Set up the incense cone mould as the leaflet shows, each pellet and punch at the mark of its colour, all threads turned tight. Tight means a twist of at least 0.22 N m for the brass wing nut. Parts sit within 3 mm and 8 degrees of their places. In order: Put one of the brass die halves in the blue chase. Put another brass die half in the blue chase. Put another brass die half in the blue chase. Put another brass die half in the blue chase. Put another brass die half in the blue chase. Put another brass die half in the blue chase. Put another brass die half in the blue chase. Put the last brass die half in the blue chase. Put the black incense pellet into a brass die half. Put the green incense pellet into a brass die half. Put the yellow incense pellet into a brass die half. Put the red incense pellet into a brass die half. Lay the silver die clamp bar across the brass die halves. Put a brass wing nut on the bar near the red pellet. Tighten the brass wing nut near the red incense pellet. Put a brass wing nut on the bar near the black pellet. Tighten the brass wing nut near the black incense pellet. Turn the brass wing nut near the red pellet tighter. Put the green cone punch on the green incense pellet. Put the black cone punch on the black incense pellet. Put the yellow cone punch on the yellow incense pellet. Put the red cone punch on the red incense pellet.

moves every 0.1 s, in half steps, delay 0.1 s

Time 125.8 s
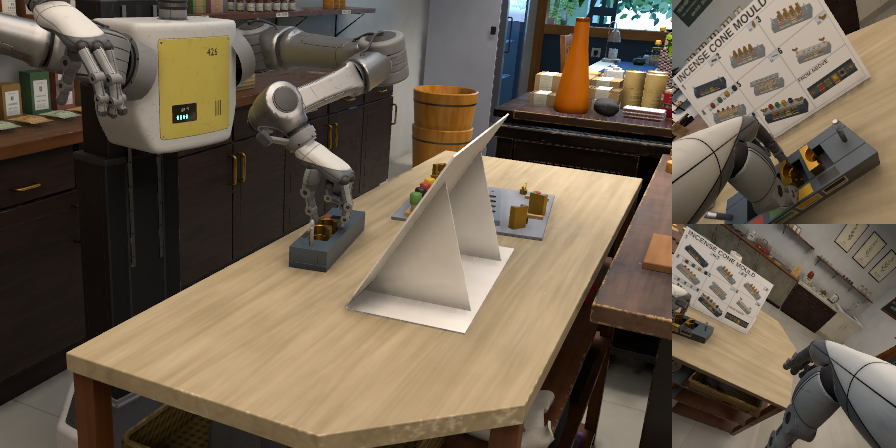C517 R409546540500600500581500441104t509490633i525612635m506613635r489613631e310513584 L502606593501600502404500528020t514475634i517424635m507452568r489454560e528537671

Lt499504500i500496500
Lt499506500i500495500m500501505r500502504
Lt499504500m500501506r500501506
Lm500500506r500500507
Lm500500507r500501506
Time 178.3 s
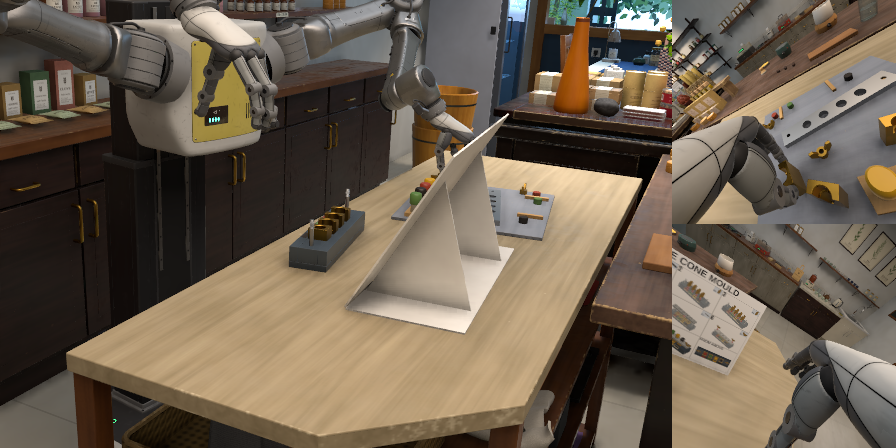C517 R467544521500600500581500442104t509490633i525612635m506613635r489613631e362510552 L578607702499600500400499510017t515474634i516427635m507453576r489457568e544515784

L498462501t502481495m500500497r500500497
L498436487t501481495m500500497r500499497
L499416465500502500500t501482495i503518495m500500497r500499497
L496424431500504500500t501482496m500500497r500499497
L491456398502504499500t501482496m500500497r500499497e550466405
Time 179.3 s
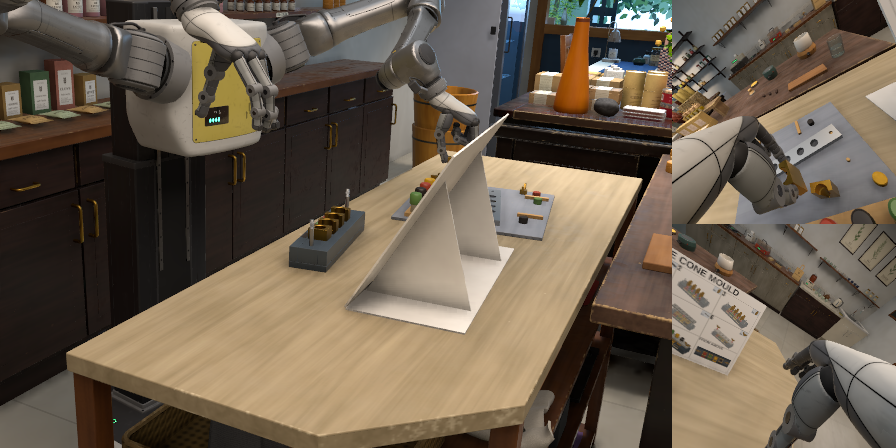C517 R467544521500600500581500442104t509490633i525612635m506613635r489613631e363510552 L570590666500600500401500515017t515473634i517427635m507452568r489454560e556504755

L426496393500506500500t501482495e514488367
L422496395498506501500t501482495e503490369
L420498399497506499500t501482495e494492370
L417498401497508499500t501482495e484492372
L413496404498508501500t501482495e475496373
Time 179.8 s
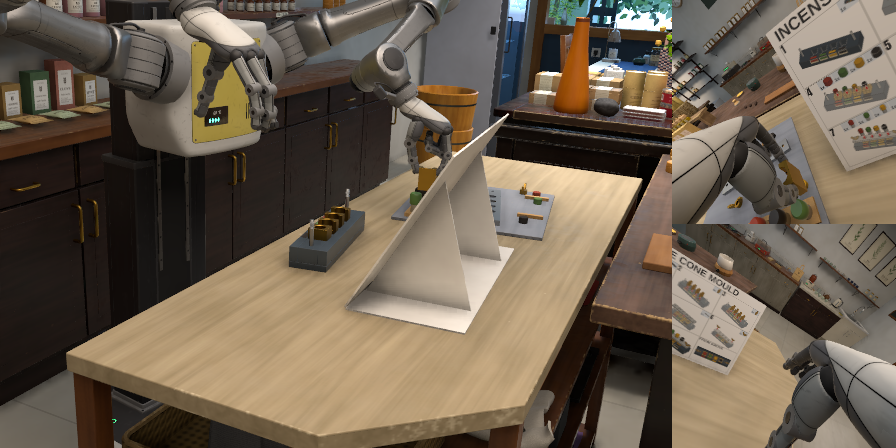C517 R467544520500600500581500442104t509490633i525612635m506613635r489613631e362510552 L551590638500600500402500520017t515473634i517427635m507452568r489453560e558501721

L412496405500506500500t501482495e467498376
L411498407500506500500t501482495e459502379
L408498410498506501500t501482495e452502386
L406496411498506501500t501482495
L403496413498506501500t501482495
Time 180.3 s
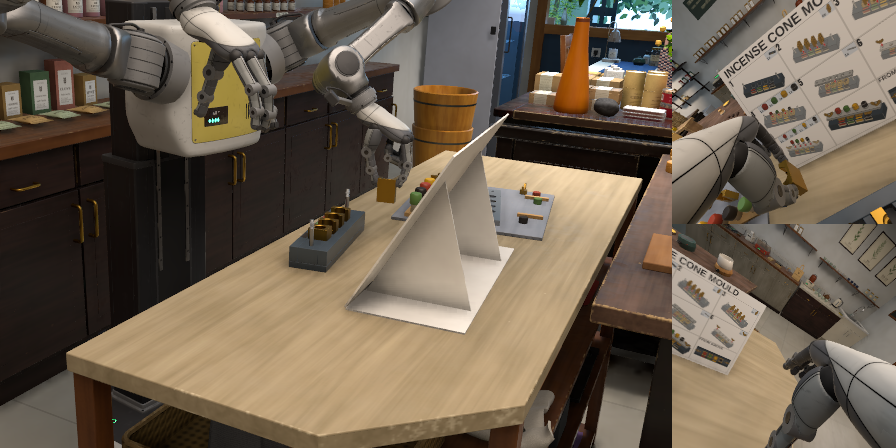C517 R467544520500600500581500442104t509490633i525612635m506613635r489613631e362510552 L527590613500600501403500525017t515473634i517427635m507452568r489453560e549499688

L401496414498506501500t501482495
L404498419t501482495e429512405
L411504429497504499500t501482496e428514415
L431516449t501482496e444520436
L464532474t501482495
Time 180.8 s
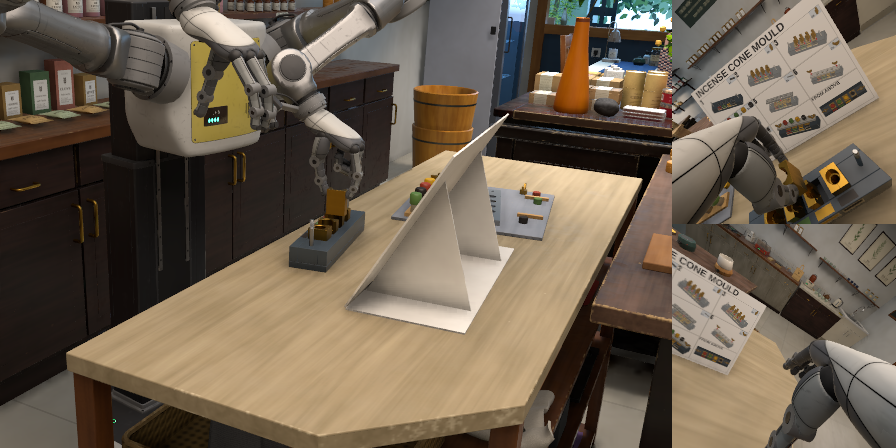C517 R466544520500600500581500442104t509490633i525612635m506613635r489613631e362510552 L503591591500600501404500529018t515473634i517427635m507452568r489453560e532502663

L490532492t502482495
L499516503t502482495
L501502504t502482495
Lt502482495
Lt502482495
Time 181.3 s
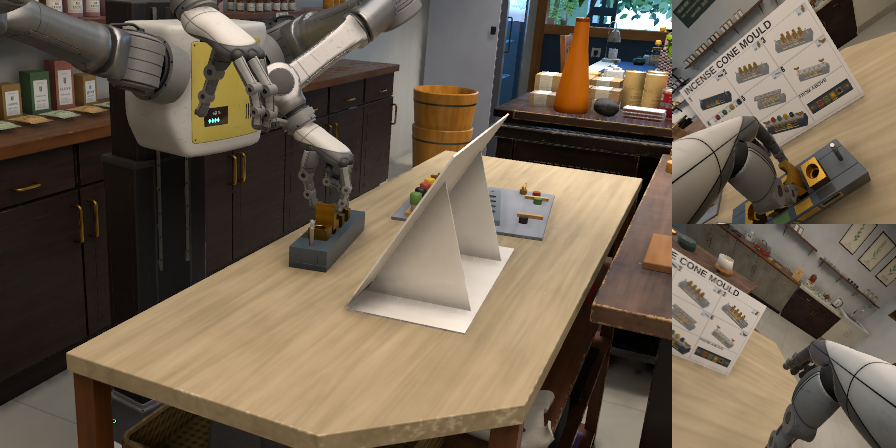C517 R467544521500600500581500442104t509490633i525612635m506613635r489613631e363510552 L500596589500600500404500529017t515473634i517427635m507452568r489453560e528506658

Lt502482495
Lt502482495
Lt502482495
Lt502482496
Lt502482496
L499498506t502482495
L500502507501498502500t502482495
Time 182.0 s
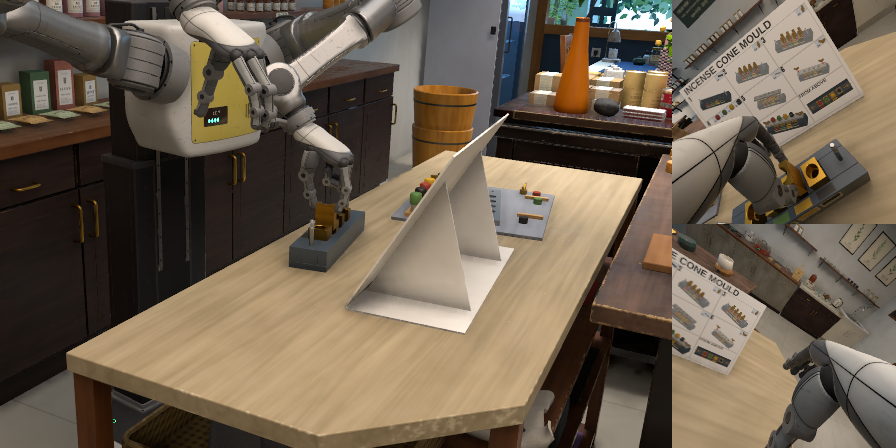C517 R467544521500600500581500442104t509490633i525612635m506613635r489613631e363510552 L500596589500600500404500529017t515473634i517427635m507452568r489453560e528507658

L501504509501496502500t502482495
L501504509500496500500t502482495
L500506507t502482495
L499508506t502482495
L499508503t502482495
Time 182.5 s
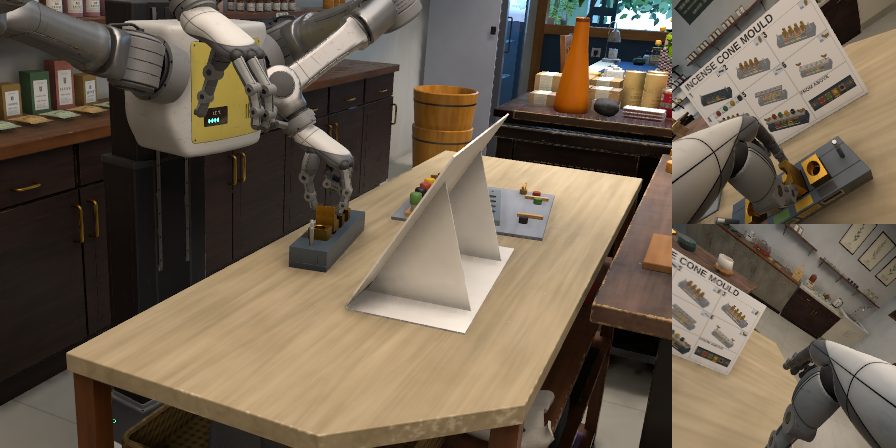C517 R467544521500600500581500442104t509490633i525612635m506613635r489613631e363510552 L501598590499600500404499527017t515473634i517427635m507452568r489453560e528507658

L499508503t502482495
L499508503t502482496
L499508503t502482496
L499508503t502482495
L499510503t502482495
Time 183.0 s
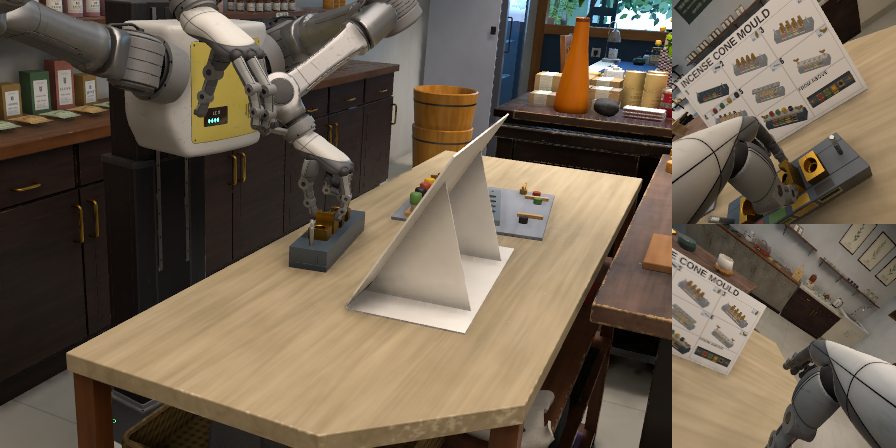C517 R467544521500600500581500442104t509490633i525612635m506613635r489613631e363510552 L501601590500600500404499527017t515473634i517427635m507452568r489453560e529510657

L499510503t502482495
L499510503t502482495
L499508503t502482495
L499508503t502482495
L499508503t502482495
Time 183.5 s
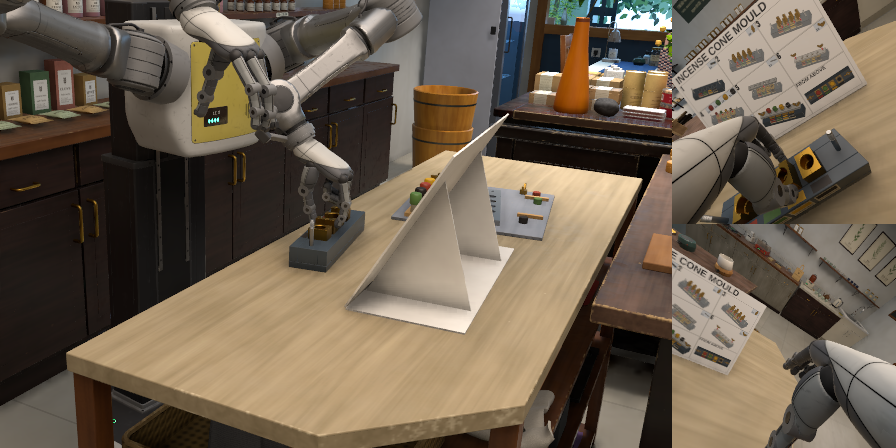C517 R467544521500600500581500442104t509490633i525612635m506613635r489613631e363510552 L500604590499600500404499527017t515473634i517427635m507452568r489453560e529512656

L499506503t502482496
Lt502482496
Lt502482495
Lt502482495
Lt502484496i502516496
Lt501494499i501507499
Lt500501500i500499500
hold
Lt500501500
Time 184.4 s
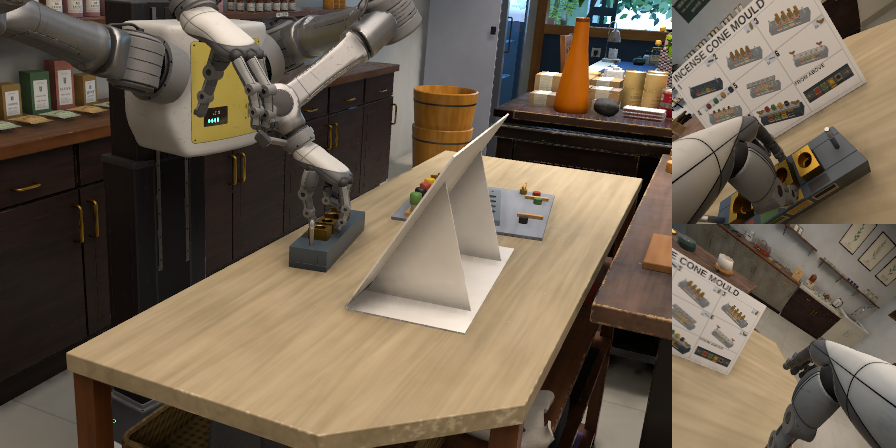C517 R466544521500600500581500442104t509490633i525612635m506613635r489613631e363510552 L500606590499600500404499527020t514475634i517425636m507452568r489453560e529513656

Li500499500
Lt500502500i500498500
Lt499506500i500494500m500501502r500501502
Lt499505500m500501506r500503506
Li499497500m500502508r500503507
Lm500501508r500502507
L501478504t500499500m500500506r500501505
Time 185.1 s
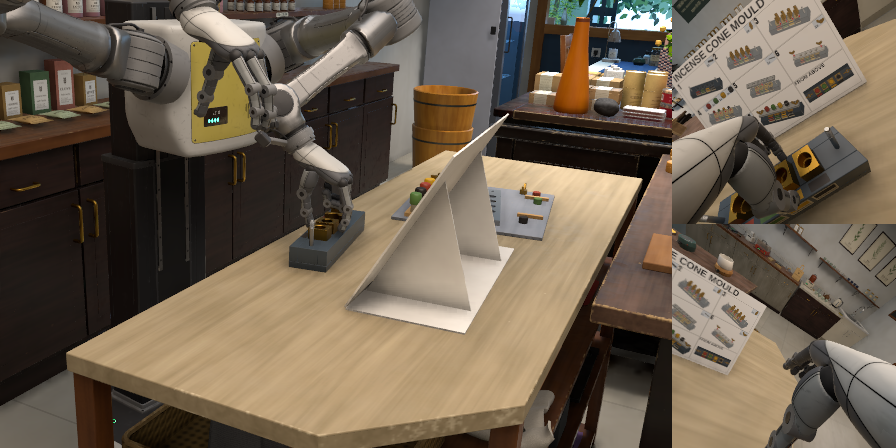C517 R467544521500600500581500442104t509490633i525612635m506613635r489613631e363510552 L500606590499600500404499527028t513480634i516419636m507454575r489456566e529513656

L503454505
L525430512500494500500r500500502e509452528
L552418521500488500500e521446544
L583428536500480500500e538454559
L605452548500476500500e548472567
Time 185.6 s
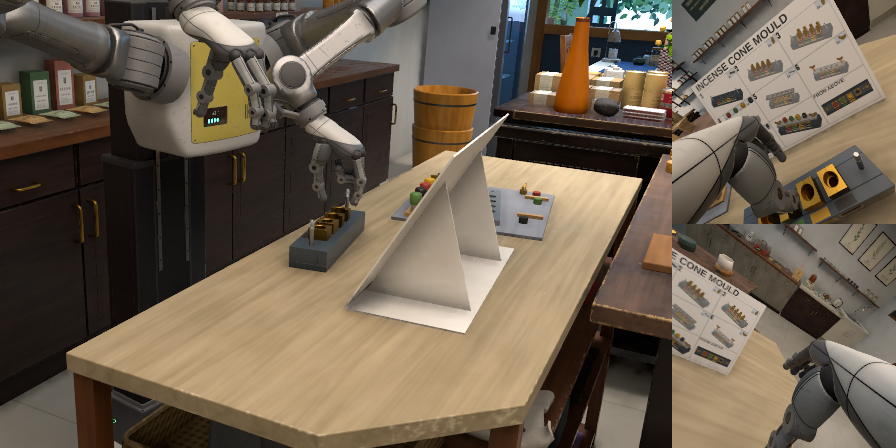C517 R466544520500600500581500442104t509490633i525612635m506613635r489613631e363510552 L508591593499600500402500522027t514479634i516419636m507453580r489457571e531504662

L619476558500474500500e552486569
L621492565502472499500
L617498570502470499500
L613500574502470499500
L609498579502468499500e539500570
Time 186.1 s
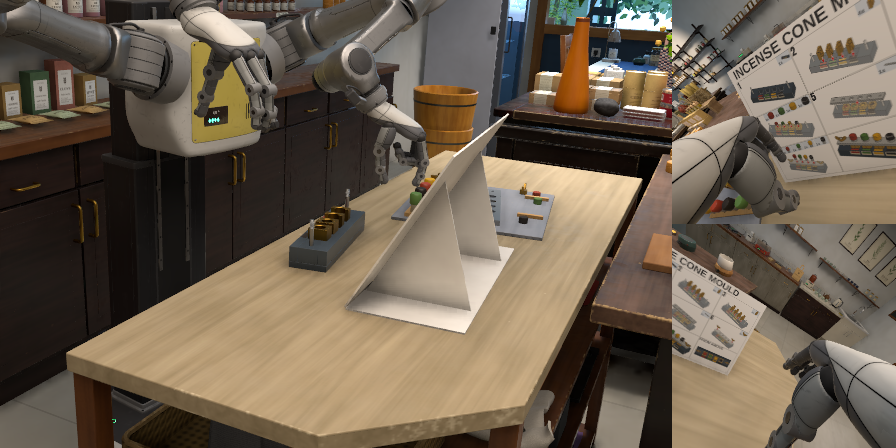C517 R467544521500600500581500442104t509490633i525612635m506613635r489613631e362510552 L538587608499600500400499497027t514479634i516419636m507453580r489457571e545500681

L606498586502468499500e534498571
L599498590499468498500e532500575
L594498596499466498500e529502577
L588498602502466499500e524502577
L584498610502466499500e521502580
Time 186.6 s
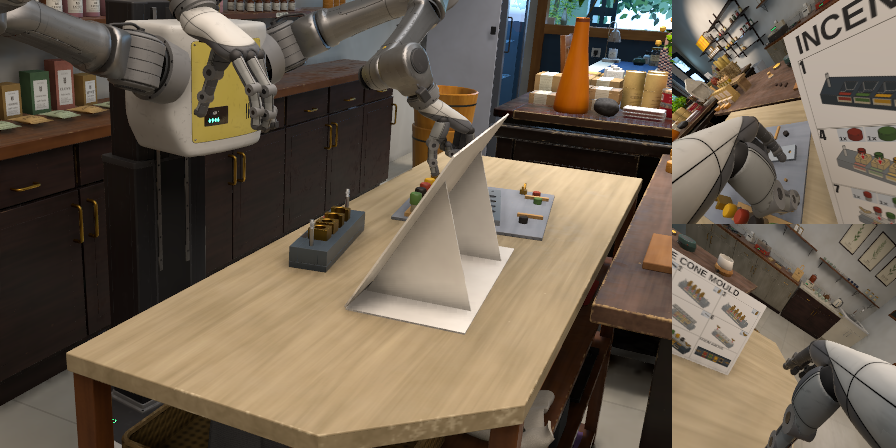C517 R467544521500600500581500442104t509490633i525612635m506613635r489613631e362510552 L565587631499600499405499468027t514479634i516419636m507453580r489457571e554500702

L568500616502468499500e517502585
L550500625502470499500e511500591
L522498629502470499500e505498592
L496498634502470499500e499496594
L472502633502472499500e493494595
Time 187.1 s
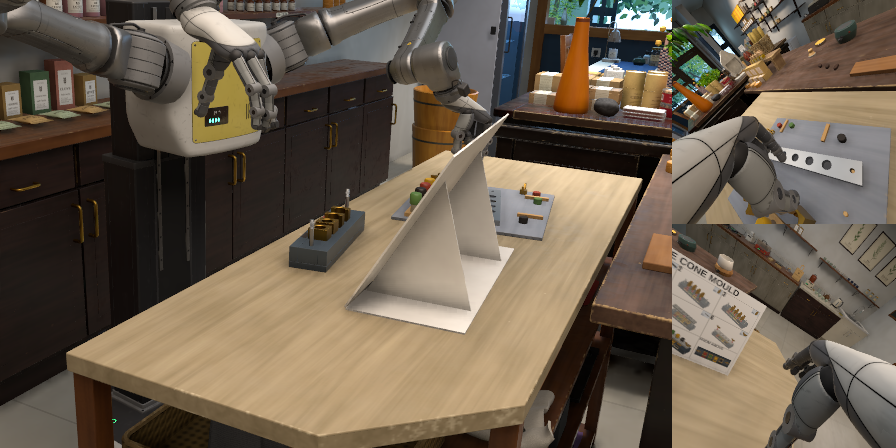C517 R467544521500600500581500442104t509490633i525612635m506613635r489613631e362510552 L577587662500600499418499443027t514479634i516419636m507453580r489457571e558499726

L458506630502474499500e489498593
L452520617503478501500e490508580
L453536600501482502500e494516564
L466546565501488502500
L482550531
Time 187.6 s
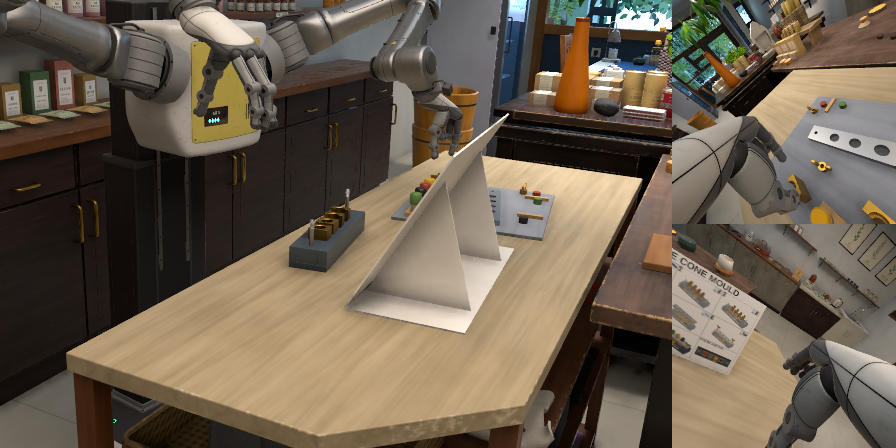C517 R466544521500600500581500442104t509490633i525612635m506613635r489613631e362510552 L567593692500600499431499428027t514479634i516419636m507453580r489457571e555500750

L494536509
hold
hold
L498498504
hold
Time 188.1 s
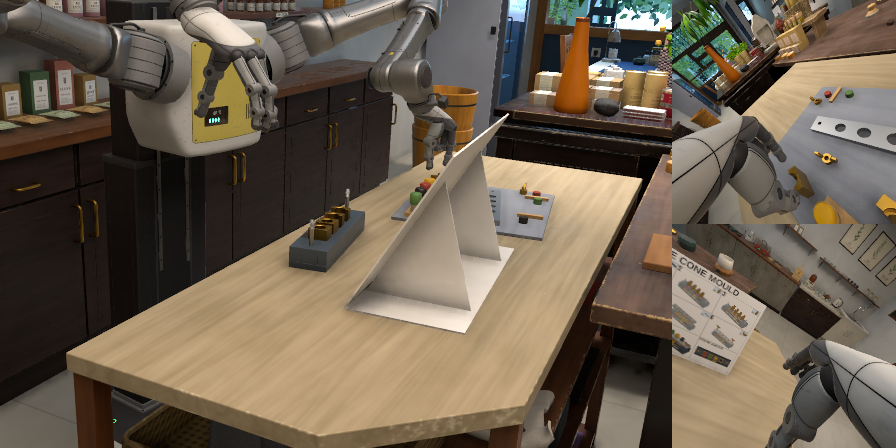C517 R467544521500600500581500442104t509490633i525612635m506613635r489613631e362510552 L566599694500600500432500427027t514479634i516419636m507453580r489457571e557504751

hold
hold
hold
hold
L499506503
L502516503
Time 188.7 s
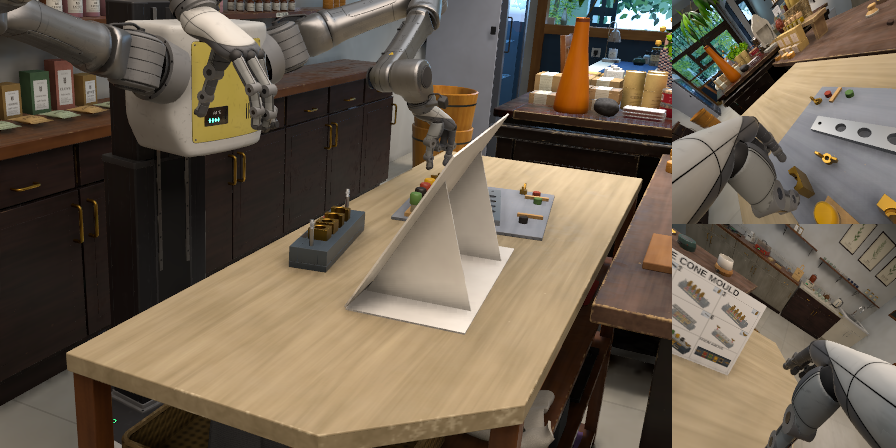C517 R467544521500600500581500442104t509490633i525612635m506613635r489613631e362510552 L566599694500600500432500427027t514479634i516419636m507453580r489457571e557504751

L502528503
L502532503
L499528503
L499520503
L499510503
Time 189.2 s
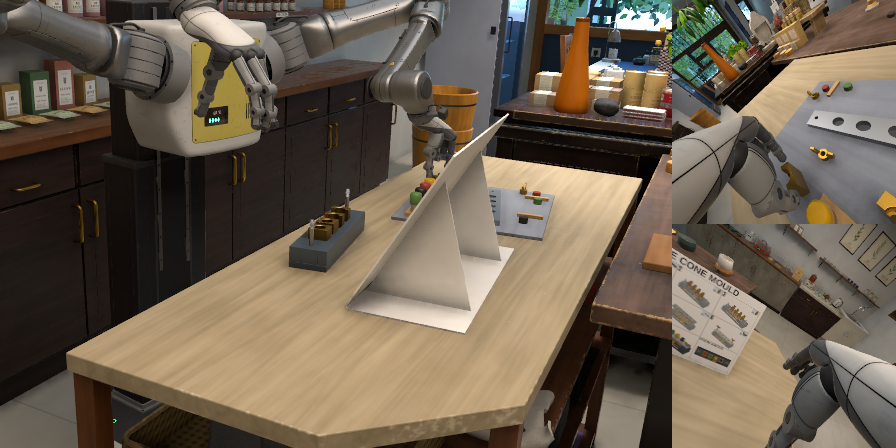C517 R467544521500600500581500442104t509490633i525612635m506613635r489613631e362510552 L566605694500600500432500427027t514479634i516419636m507453580r489457571e559508749

hold
hold
Lt500498500i500503500
Lt501495500i500506500
Li500506500
Lt501496500i500506500
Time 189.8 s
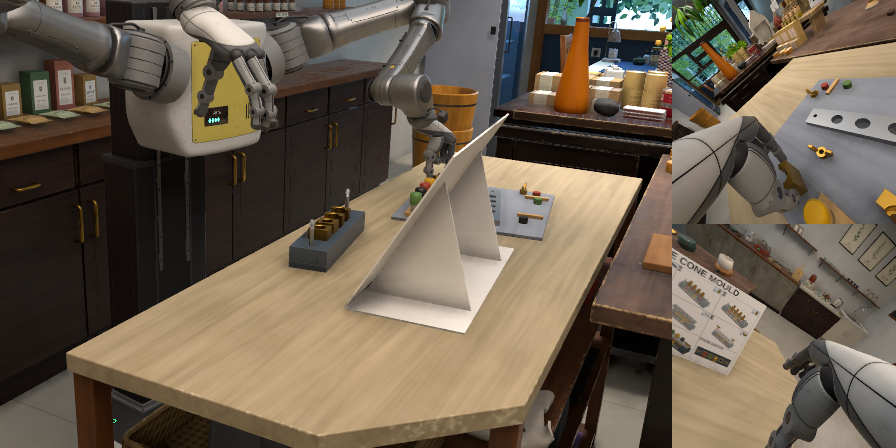C517 R467544521500600500581500442104t509490633i525612635m506613635r489613631e362510552 L566607694500600500432500427024t514477634i516421636m507453580r489457571e559509749

Lt501496500i500505500
Lt500497499i500504499
Lt500491498i501511497m500500498r500500498
Lt501484496i502517495m500500496r500500497
L498496501t501482496i502518495r500500497
L500476500t502481495i503518495m500500497r500500497
L501450494t501481495m500500497r500500497
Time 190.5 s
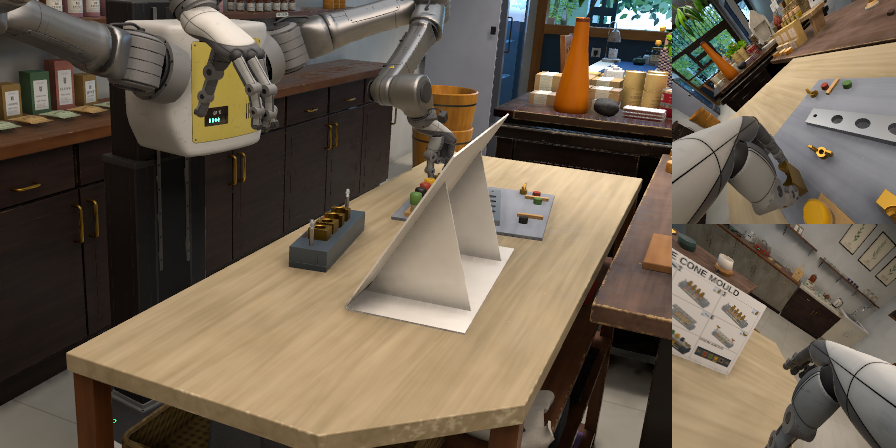C517 R467544521500600500581500442104t509490633i525612635m506613635r489613631e362510552 L566607694500600500432500427017t515474634i516427635m507453576r489457568e559509749

L509428473500506500500t501481495m500500497r500500497e486458493
L517420446500514500500t501482496m500500497r500499497e488454470
L523432414500522500500t501482496m500500497r500499497e496464443
L522452390502528499500t501481495i502518495m500500497r500499497e504478419
L510474376500532500500t501481495m500500497e507492400
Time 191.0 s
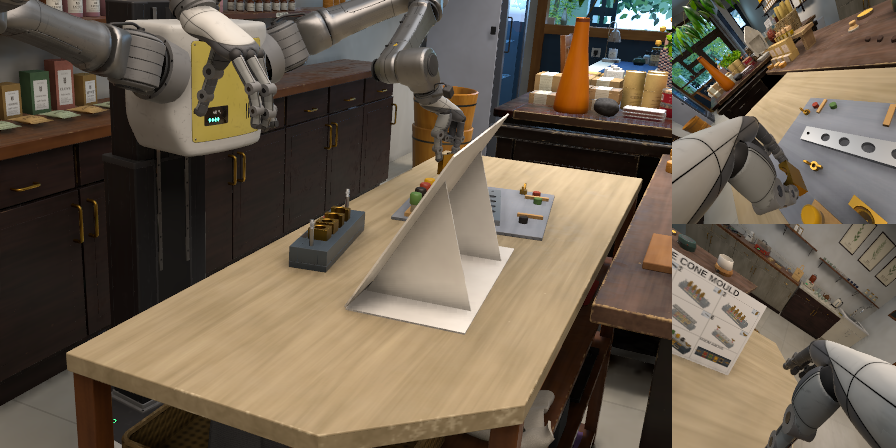C517 R466544521500600500581500442104t509490633i525612635m506613635r489613631e362510552 L570591683500600500426500433017t515474634i517427635m507453572r489456564e556500745

L495488375500534500500t501481495m500499498r500499498e506498399
L471494378497534499500t501482495e501502399
L449496385497536499500t501482495m500498499r500498499e496500405
L430498393497538499500t501482496e488500405
L419498398497538499500t501482496
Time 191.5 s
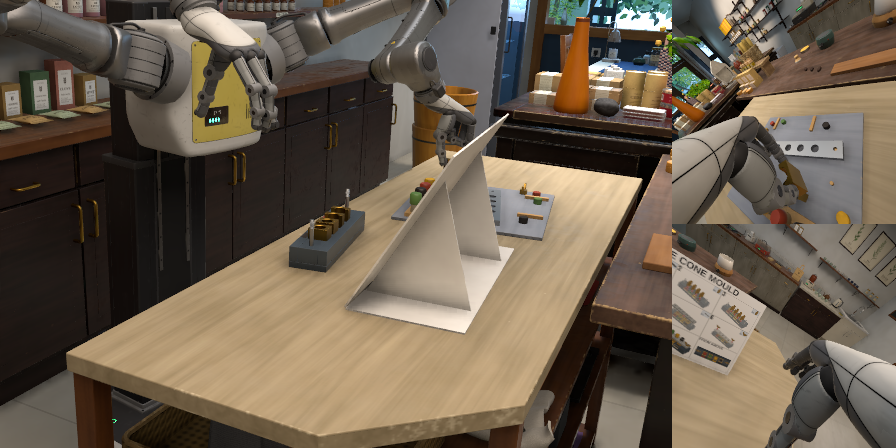C517 R467544520500600500581500442104t509490633i525612635m506613635r489613631e362510552 L566587651499600501409500458017t515473634i517427635m507452568r489454561e557498719

L412498402497538499500t501482496
L408498407498538501500t501482495
L406498414498538501500t501482495e472500416
L401498417498538501500t501482495e466500415
L395498423498536501500t501482495e463502417
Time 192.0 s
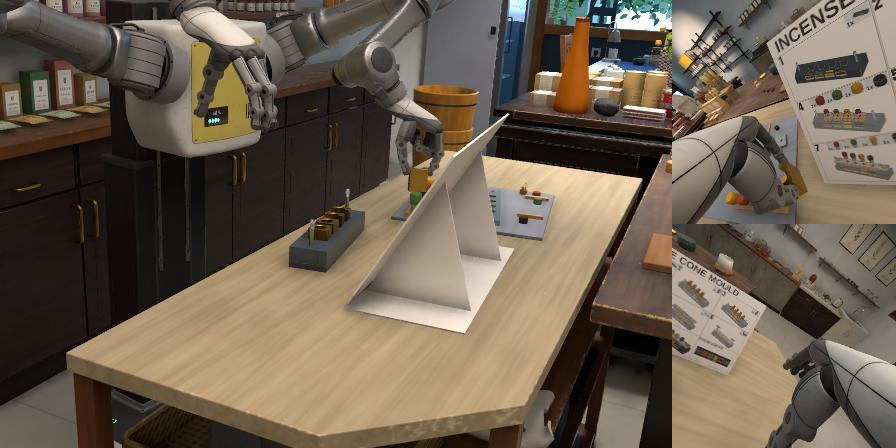C517 R467544520500600500581500442104t509490633i525612635m506613635r489613631e362510552 L544587625500600501400500490018t515473634i517427635m507451568r489453560e551498696

L393498427498534501500t501482495e459506419
L390498431498532501500t501482495e456508421
L389502436498530501500t501482495e451510422
L397512445498524501500t501482496e451516425
L411526455498518501500t501482496e456522433
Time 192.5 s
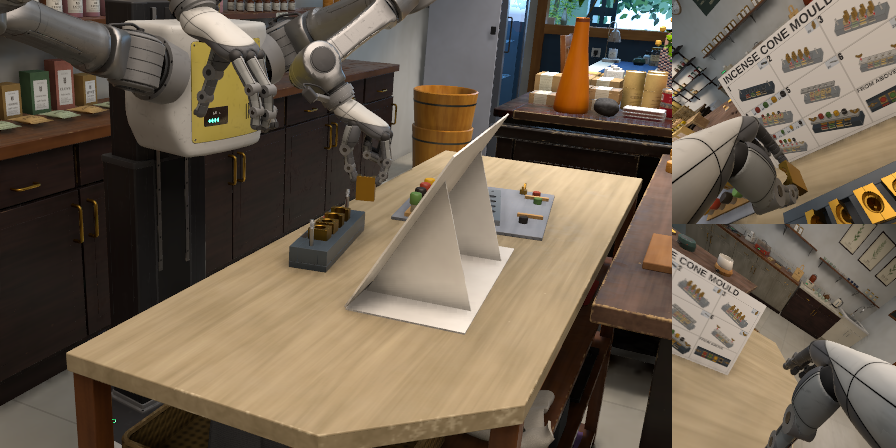C517 R467544520500600500581500442104t509490633i525612635m506613635r489613631e362510552 L516588606500600501402500520018t515473634i517427635m507451568r489453560e540498675

L442538473498512501500t501482495e473530451
L476540492t501481495e488532470
L497528502t501481495
L501510504t501482495
Lt501482495
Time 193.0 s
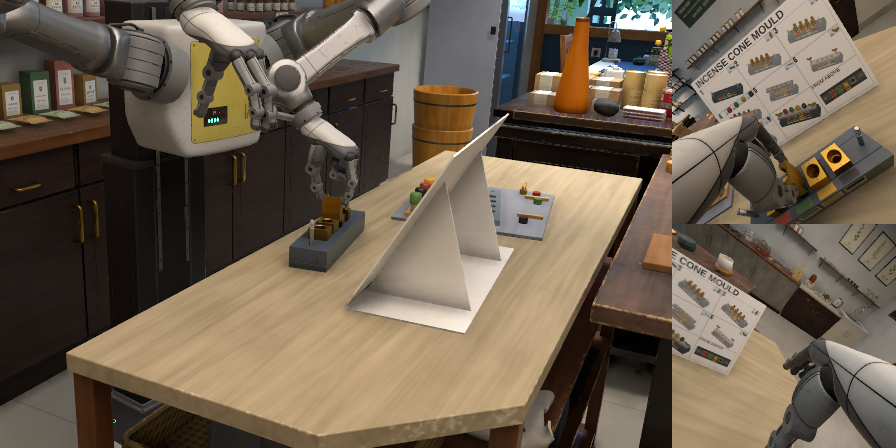C517 R467544520500600500581500442104t509490633i525612635m506613635r489613631e363510552 L503596599500600501404500529018t515473634i517427635m507451568r489453560e533504664

Lt501482495
Lt501482495
Lt501482495
Lt501482495
Lt501482495
Lt501482495
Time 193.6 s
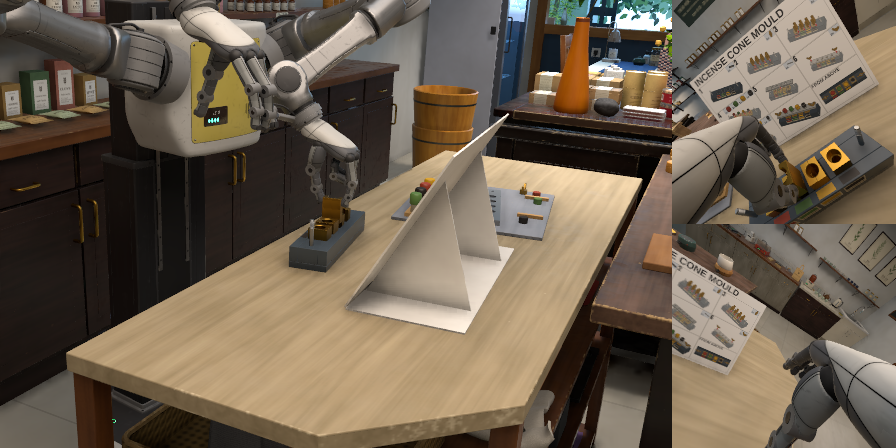C517 R467544520500600500581500442104t509490633i525612635m506613635r489613631e363510552 L503596599500600501404500529018t515473634i517427635m507451568r489453560e533504664

Lt501482496
L499500506498498501500t501482496
L501502509t501482495
L503504508498498501500t502481495
L502504506t502481495
L501506504t502482495
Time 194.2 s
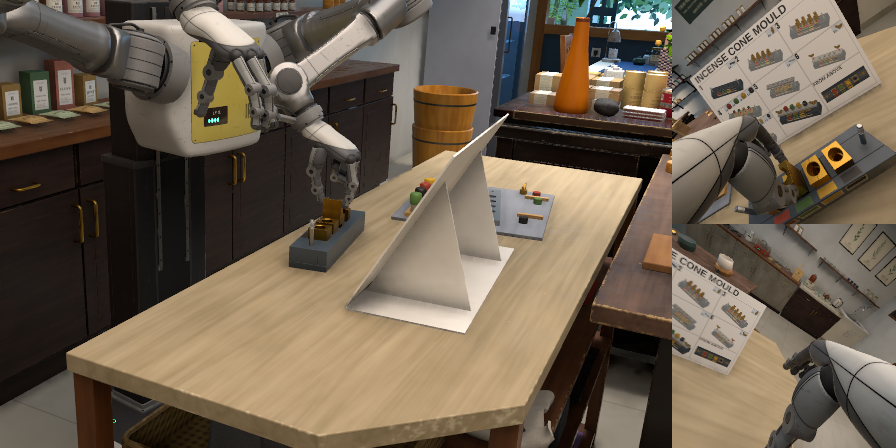C517 R467544521500600500581500442104t509490633i525612635m506613635r489613631e363510552 L504597600499600500404499528018t515473634i517427635m507451568r489453560e534505664

L498508504t502482495
L499510503t502482495
L499510503t502482495
L499510503t501482496
L499510503t502482496
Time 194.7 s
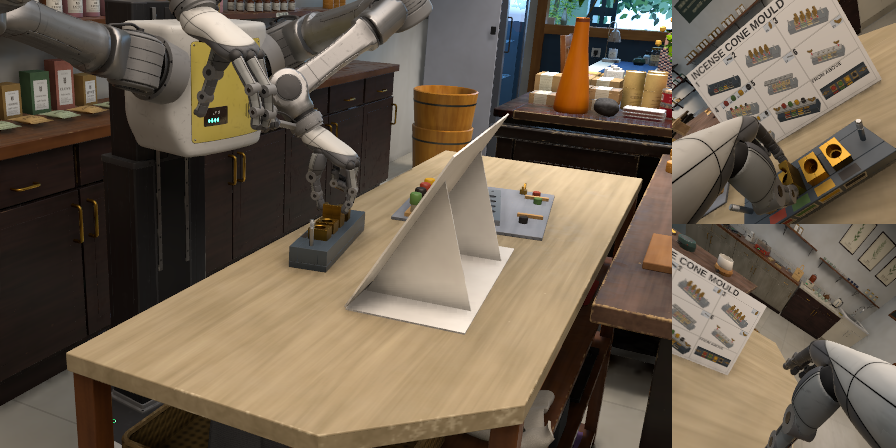C517 R467544521500600500581500442104t509490633i525612635m506613635r489613631e363510552 L504600600499600500404499528018t515473634i517427635m507451568r489453560e534507663

L499508503t502482495
L499508503t502481495
L499508503t502481495
L499510503t502482495
L499510503t502482495
